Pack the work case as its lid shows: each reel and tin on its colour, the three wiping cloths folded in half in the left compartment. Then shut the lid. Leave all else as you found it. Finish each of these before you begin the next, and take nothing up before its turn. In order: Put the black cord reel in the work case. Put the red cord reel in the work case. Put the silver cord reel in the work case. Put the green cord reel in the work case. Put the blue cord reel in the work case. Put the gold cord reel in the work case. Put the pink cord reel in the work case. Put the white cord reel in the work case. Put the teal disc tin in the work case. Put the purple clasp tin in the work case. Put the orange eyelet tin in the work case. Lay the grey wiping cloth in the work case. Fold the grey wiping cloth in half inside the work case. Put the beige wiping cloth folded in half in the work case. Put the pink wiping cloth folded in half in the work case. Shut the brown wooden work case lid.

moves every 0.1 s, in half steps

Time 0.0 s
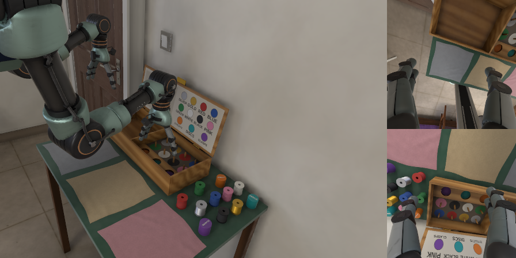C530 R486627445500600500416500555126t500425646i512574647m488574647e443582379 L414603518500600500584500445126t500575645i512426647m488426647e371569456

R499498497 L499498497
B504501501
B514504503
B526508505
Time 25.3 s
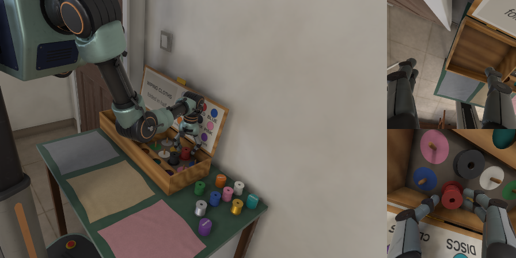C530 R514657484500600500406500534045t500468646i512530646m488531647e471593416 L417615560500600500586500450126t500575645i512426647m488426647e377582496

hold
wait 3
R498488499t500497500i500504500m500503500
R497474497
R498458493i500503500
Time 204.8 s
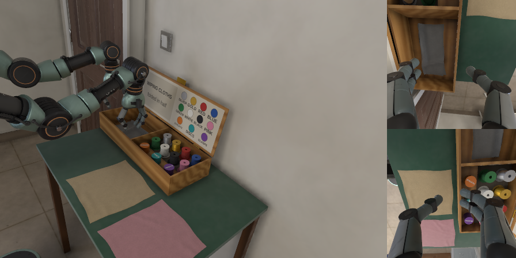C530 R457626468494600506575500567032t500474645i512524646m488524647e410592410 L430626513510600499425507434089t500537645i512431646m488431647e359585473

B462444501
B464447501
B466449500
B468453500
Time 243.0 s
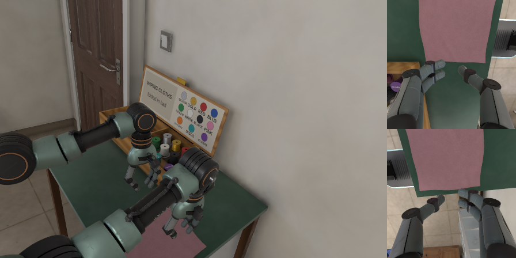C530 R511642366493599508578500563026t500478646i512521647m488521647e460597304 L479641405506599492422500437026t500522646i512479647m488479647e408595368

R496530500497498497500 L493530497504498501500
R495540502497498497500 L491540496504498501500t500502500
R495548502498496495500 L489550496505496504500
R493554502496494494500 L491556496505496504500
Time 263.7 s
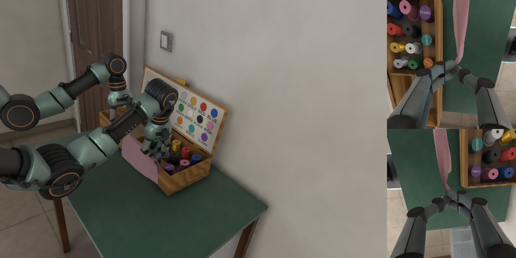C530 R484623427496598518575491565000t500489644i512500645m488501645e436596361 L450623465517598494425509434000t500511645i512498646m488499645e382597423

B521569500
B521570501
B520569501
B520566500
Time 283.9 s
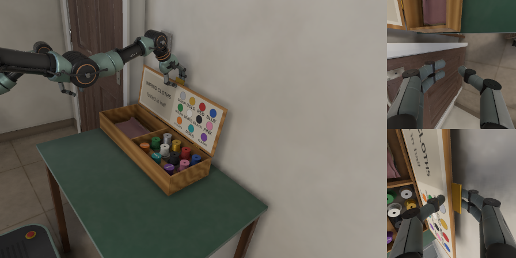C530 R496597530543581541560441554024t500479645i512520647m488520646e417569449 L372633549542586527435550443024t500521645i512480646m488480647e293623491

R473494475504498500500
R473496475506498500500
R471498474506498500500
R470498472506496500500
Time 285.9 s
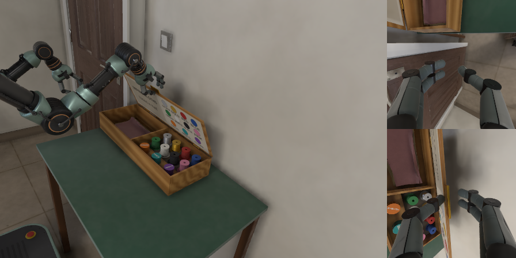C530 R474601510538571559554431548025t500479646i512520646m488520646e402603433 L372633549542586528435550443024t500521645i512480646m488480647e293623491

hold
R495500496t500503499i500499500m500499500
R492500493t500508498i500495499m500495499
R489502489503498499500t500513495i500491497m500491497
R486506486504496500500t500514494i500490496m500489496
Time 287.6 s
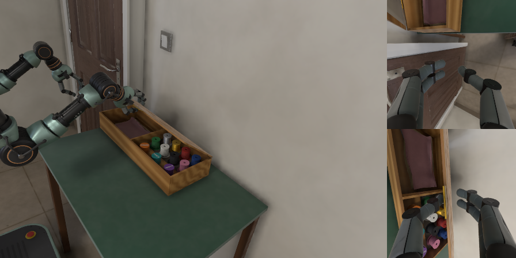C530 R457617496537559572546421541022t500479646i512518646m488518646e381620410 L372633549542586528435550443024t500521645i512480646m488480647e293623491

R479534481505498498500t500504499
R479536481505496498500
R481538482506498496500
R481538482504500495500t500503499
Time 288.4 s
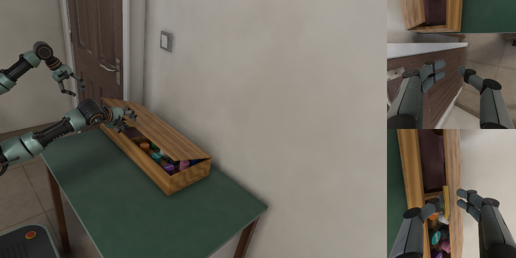C530 R450634489539552576541416536020t500481645i512518646m488518646e367624395 L372633549542586528435550443024t500521645i512480646m488480647e294623491

R490534492503500497500
R492532493504500495500
R492530493
R494526493503500497500
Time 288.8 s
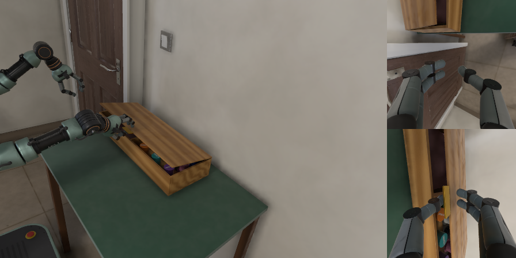C530 R448642488540549577538414534020t500481645i512518646m488518646e364624392 L372633549542586528435550443024t500521645i512480646m488480647e294623491

R493526495503500497500
R495522496
R497518497503500499500
R497516497
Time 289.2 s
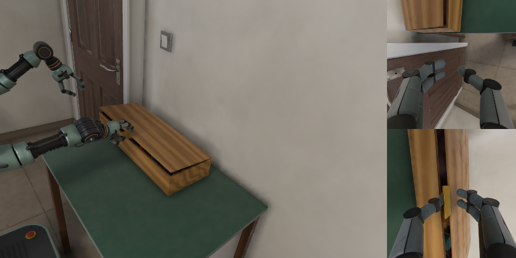C530 R448646487541547578537413533020t500481645i512518646m488518646e363623390 L372633549542586528435550443024t500521645i512480646m488480647e294623491

R497516497501500498500
R498512499501500496500
R498510499
R498506499
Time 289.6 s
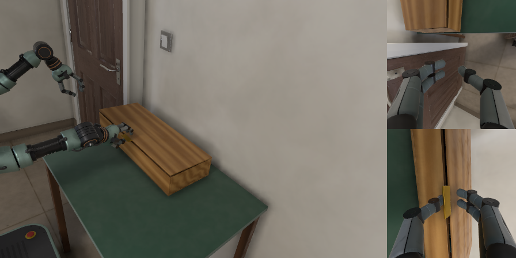C530 R447650487542546579536412532020t500481645i512518646m488518646e362623390 L372633549542586528435550443024t500521645i512480646m488480647e294623491

R498506499t500502499
R498506499503500499500
R499504497t500501500
R499504497
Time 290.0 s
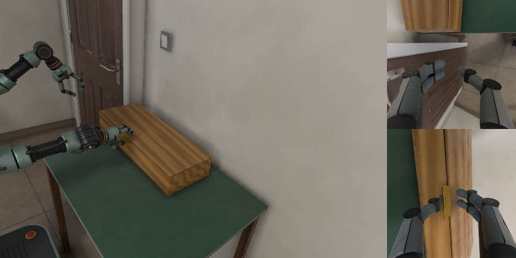C530 R447652487542545579535412531019t500481645i512518646m488518646e362623390 L372633549542586528435550443024t500521645i512480646m488480647e294623491

hold
hold
hold
R498500499t500491500i500509500m500509500
R498502499t500482499i500515500m500515500
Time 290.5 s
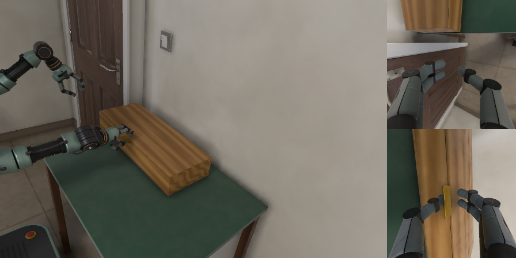C530 R447653487542544579535412531027t500477646i512521646m488522647e362623390 L372633549542586528435550443024t500521645i512480646m488480647e294623491

Rt500484500
R499502497t500491500i500509500
R497500497t500498500
R494500493
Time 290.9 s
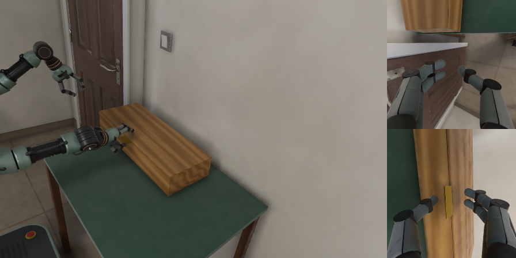C530 R447653487542544579535412531050t500465645i512533646m488533646e362623389 L372633549542586528435550443024t500521645i512480646m488480647e294623491

hold
hold
hold
R496496494t500496500i500505500m500505500 Lt500504500i500495500m500496500
R490496486t500487500i500513500m500513500 Lt500513500i500487500m500487500
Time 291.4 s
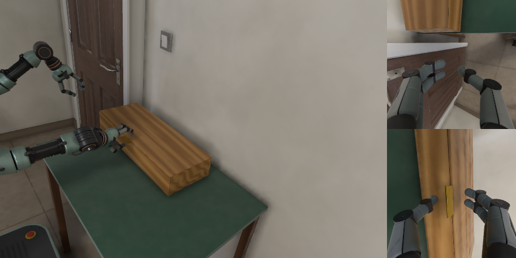C530 R447653486542544579535412531052t500465645i512534646m488533646e361623389 L372633549542586528435550443025t500522645i512480646m488479647e294623491

R485496477t500479500i500521500m500521500 Lt500521500i500479500m500479500
R481496471t500474500i500525500m500526500 Lt500525500i500474500m500474500
R480494469i500519500 Lt500527500i500472500m500472500
R478492466t500489500 Lt500524500i500475500m500476500
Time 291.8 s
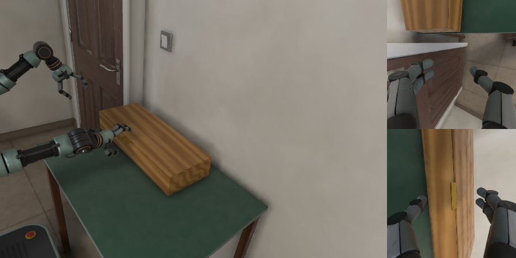C530 R443653481542545579535412531103t500439646i512559647m488559647e358623383 L372633549542586528435550443078t500548646i512453647m488453647e294623491

R478488466
R481484465 Lt500509499
R484480464t500501500
R482476463t500501500 Lt500501500
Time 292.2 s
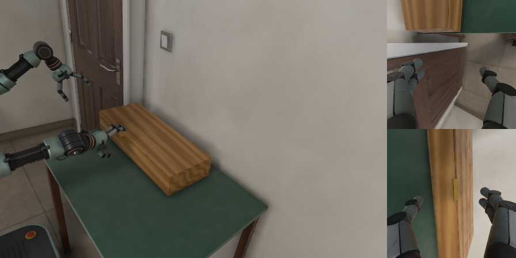C530 R439650473542545579535412531110t500435646i512563647m488563647e355621374 L372633549542586527435550443110t500564645i512437647m488438647e294623491

R482476463
R485478467 Lt500499500
R487480472
R489482477
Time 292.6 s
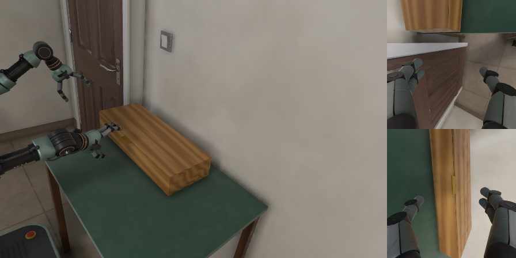C530 R436645466542545579535412531110t500436646i512563647m488563647e354618365 L372633549542586528435550443109t500564645i512437647m488438647e294623491

R492488482
R492490486
hold
hold
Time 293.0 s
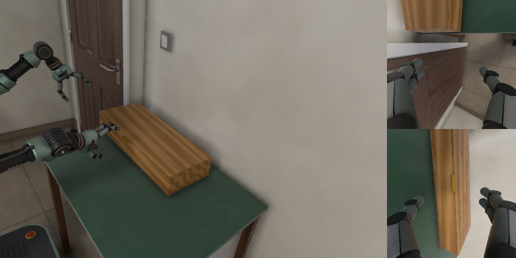C530 R435643463542545579535412531110t500436646i512563647m488563647e354616360 L372633549542586528435550443109t500564645i512437647m488438647e294623491

hold
hold
hold
hold
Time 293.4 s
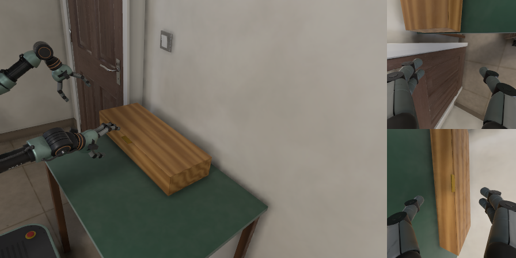C530 R435643463542545579535412531110t500436646i512563647m488563647e354616360 L372633549542586528435550443109t500564645i512437647m488438647e294623491

hold
hold
hold
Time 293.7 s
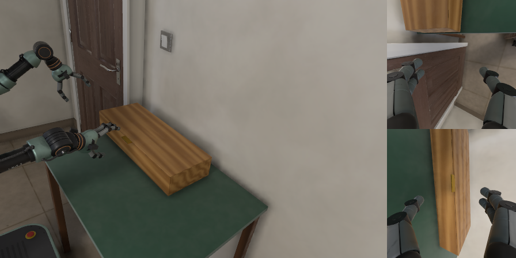C530 R435643463542544579535412531110t500436646i512563647m488563647e354616361 L372633549542586528435550443109t500564645i512437647m488438647e294623491

hold
hold
hold
hold
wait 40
done
